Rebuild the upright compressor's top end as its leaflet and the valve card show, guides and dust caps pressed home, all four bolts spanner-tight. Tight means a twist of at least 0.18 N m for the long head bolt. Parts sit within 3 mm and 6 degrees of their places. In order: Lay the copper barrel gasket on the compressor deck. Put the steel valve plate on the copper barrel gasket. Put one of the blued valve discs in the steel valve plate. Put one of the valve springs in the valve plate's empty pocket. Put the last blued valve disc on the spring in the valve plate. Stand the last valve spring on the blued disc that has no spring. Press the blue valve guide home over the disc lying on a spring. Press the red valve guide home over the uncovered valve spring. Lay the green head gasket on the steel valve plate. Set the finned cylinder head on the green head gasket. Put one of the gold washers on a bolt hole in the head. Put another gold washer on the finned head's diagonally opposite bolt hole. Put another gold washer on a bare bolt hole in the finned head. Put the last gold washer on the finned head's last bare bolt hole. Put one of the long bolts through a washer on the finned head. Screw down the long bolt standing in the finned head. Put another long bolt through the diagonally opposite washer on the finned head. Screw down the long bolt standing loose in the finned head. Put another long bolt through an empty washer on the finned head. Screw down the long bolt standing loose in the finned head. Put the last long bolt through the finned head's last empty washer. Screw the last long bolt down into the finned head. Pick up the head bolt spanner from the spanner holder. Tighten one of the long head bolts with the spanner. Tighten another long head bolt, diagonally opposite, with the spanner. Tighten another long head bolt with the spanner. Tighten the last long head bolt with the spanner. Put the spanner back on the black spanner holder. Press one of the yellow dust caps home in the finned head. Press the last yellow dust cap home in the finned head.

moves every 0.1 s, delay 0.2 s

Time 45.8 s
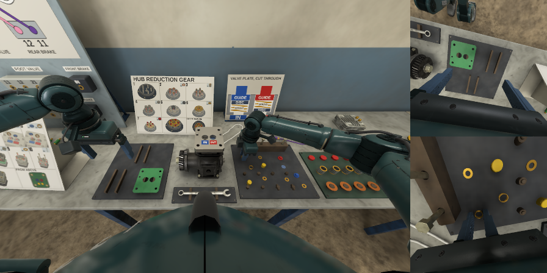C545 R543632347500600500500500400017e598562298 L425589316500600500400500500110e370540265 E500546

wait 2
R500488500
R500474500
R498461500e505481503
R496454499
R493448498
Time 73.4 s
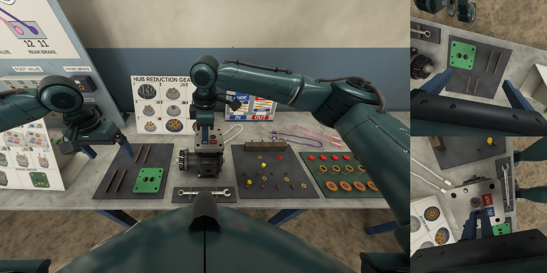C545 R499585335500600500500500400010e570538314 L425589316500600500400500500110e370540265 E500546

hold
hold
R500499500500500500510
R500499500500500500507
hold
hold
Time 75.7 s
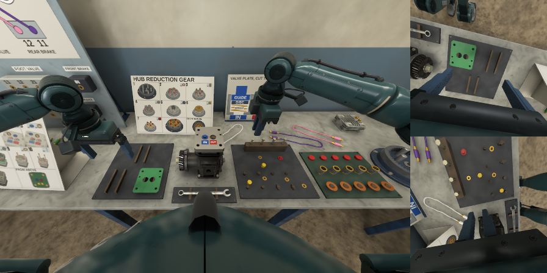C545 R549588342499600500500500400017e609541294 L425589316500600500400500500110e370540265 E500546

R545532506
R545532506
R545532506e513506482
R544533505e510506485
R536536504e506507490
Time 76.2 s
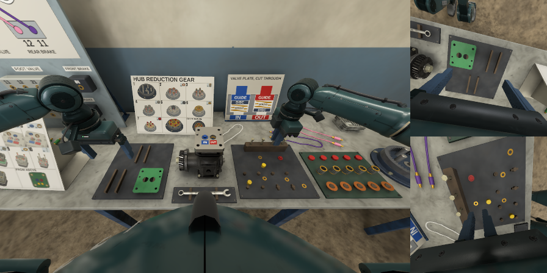C545 R573605345500600500500500400017e618547283 L425589316500600500400500500110e370540265 E500546

R526539503
R514536502
R505528501
R501516500
hold
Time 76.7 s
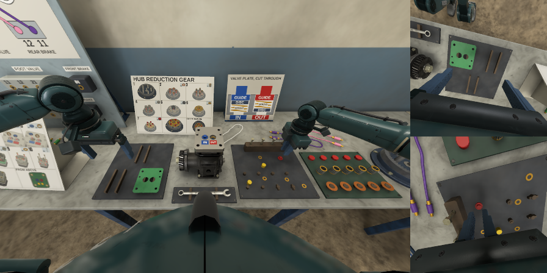C545 R587622346500600500500500400017e620551280 L425589316500600500400500500110e370540265 E500546

hold
hold
R499504500
R498509500
R498512499
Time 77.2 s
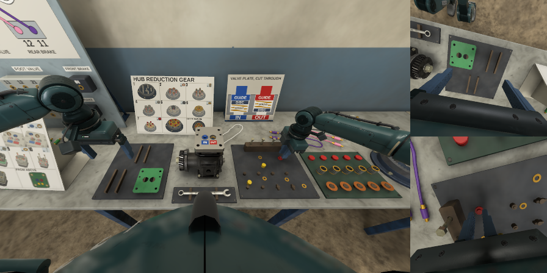C545 R588626347500600500500500400017e619552281 L425589316500600500400500500110e370540265 E500546

R500511500
R500507500
hold
hold
hold
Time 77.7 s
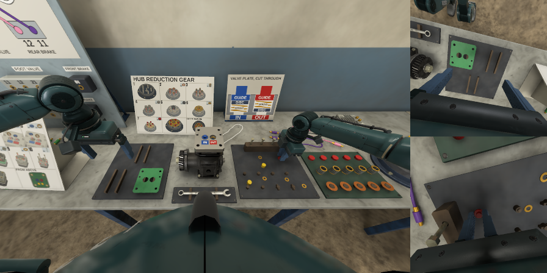C545 R587631346500600500500500400017e618554281 L425589316500600500400500500110e370540265 E500546

R501500500500500500483
hold
R500500500
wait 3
R500488500
R499475500
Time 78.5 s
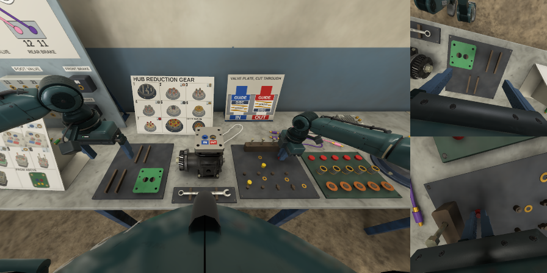C545 R587631346500600500500500400010e618554281 L425589316500600500400500500110e370540265 E500546

R495463500
R488458499
R476458497
R466462495e495488510
R459465495e491488515
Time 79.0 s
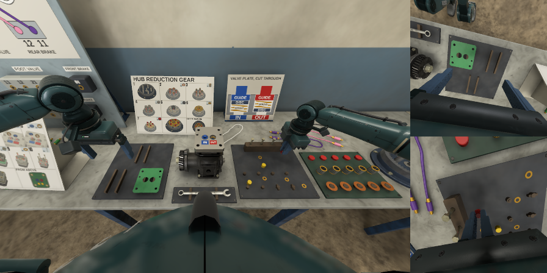C545 R585617346500600501500501400010e620550280 L425589316500600500400500500110e370540265 E500546

R456466495e488488518
R456467494
R456467494
R456467494
R456467494
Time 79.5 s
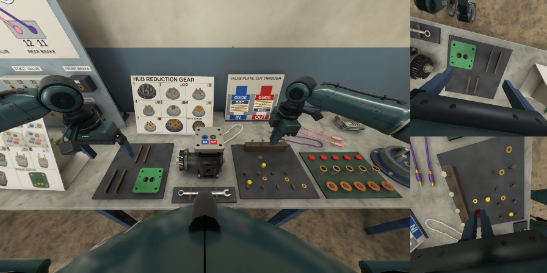C545 R564598343500600500500500400010e615544288 L425589316500600500400500500110e370540265 E500546

R455468494
R453470494
R451476494
R449482494e464487523
R447490493
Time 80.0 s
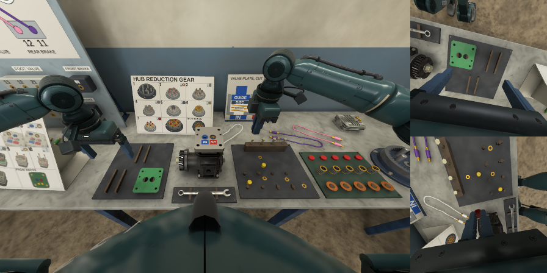C545 R538579339500600500500500400010e599537302 L425589316500600500400500500110e370540265 E500546

R446495493
R449502493
R456507495
R472514496
R488517498
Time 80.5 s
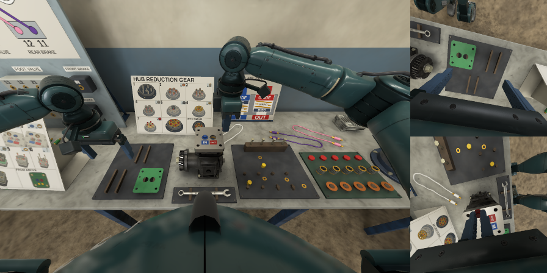C545 R513576336500600500500500400010e582535310 L425589316500600500400500500110e370540265 E500546

R498512500
hold
hold
hold
R501502500
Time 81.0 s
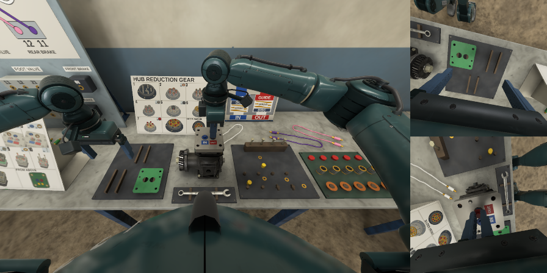C545 R505582335500600500500500400010e576538312 L425589316500600500400500500110e370540265 E500546

R502504500
R501505500
R500505500
R500507500
R500509500
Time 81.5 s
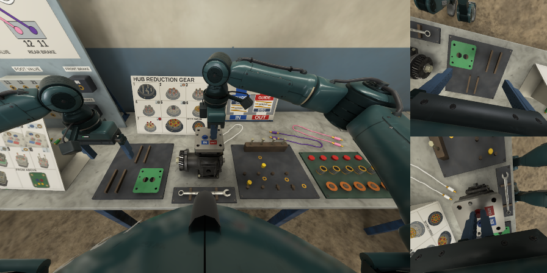C545 R506584335500600500500500400010e577539312 L425589316500600500400500500110e370540265 E500546

R501510500
R501514500
hold
R501513500
hold
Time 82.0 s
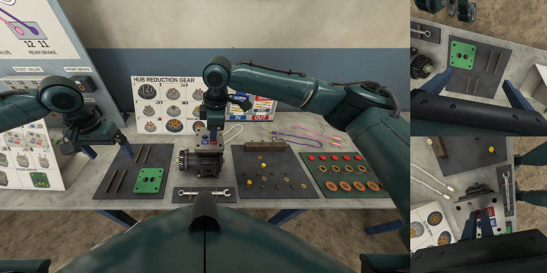C545 R506585335500600500500500400010e577540312 L425589316500600501400500500110e370540265 E500546

hold
R501509500
R501506500
R501502500
R501500500
R501499500
hold
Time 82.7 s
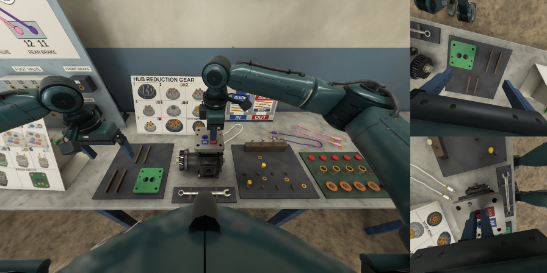C545 R506585335500600500500500400010e577540312 L425589316500600500400500500110e370540265 E500546

hold
R501499500500500500510
R501499500500500500507
hold
hold
hold
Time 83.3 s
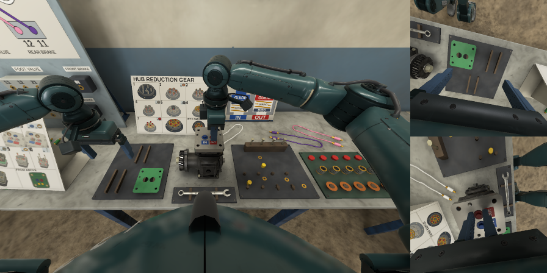C545 R506585335500600500500500400017e577540312 L425589316500600500400500500110e370540265 E500546

hold
R501489500e500491501 L504496500
R505479499e503484499 L508496500
R521476494e519488494 L517512501
R538481489e534495488 L525533501
R548486488e543495482 L530544501
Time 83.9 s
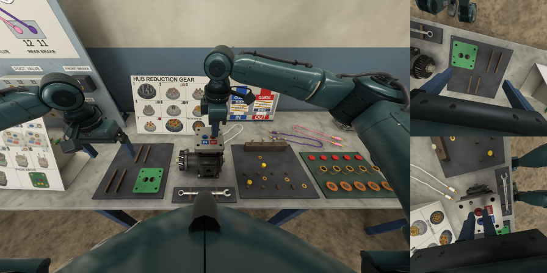C545 R510577334500600500501500400017e581535311 L429590316500600500400500500110e372540268 E500546

R551489487 L529547501
R551490486 L524547501
R551489486 L518544500
R552490485 L510538499
R551489485 L503529500e504507503
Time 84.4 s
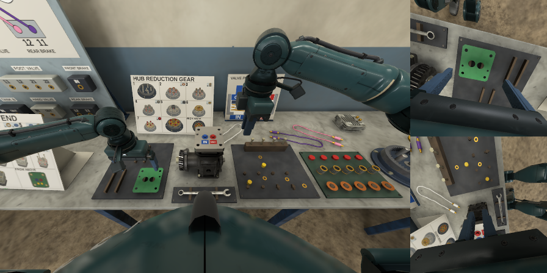C545 R533571328499600501500501400017e599533302 L441611317500600500400500500110e377548277 E500546

R551489486 L500515500e502502501
R551489487 L500504500500500500500
R551490487
R548490487
R538492489
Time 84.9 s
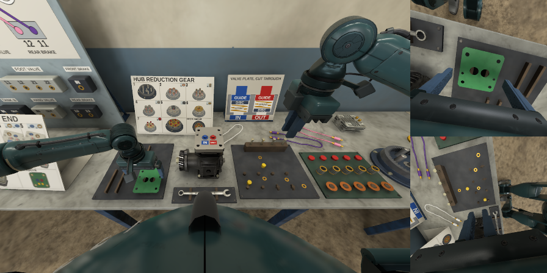C545 R563565320499600501501501400017e622534279 L443622317500600500400500500110e379553279 E500546

R527495492
R514498496
R505499499
hold
hold
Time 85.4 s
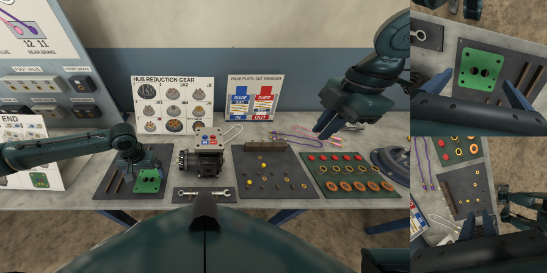C545 R575563316499600500501500400017e627534269 L443622317500600500400500500110e379553279 E500546

L499509500
L498517500500499500500
L498520500
L499517500
L500510500
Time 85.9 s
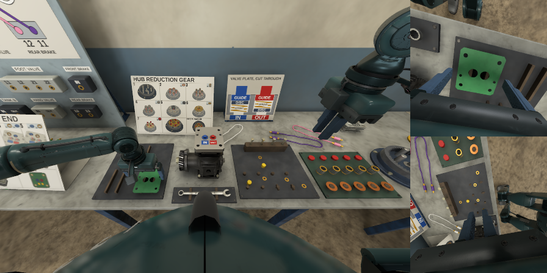C545 R575563317500600500501500400017e627534269 L442626317500600500400500499110e380554279 E500546

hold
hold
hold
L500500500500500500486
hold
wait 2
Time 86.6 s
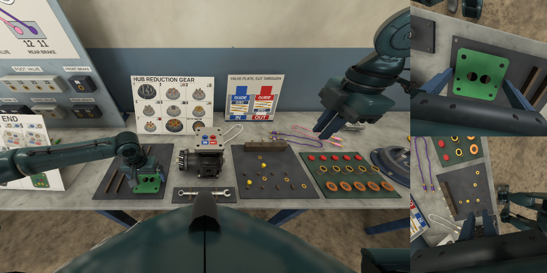C545 R575563317500600500500500400017e627534269 L442630317500600500400500499101e380556279 E500546

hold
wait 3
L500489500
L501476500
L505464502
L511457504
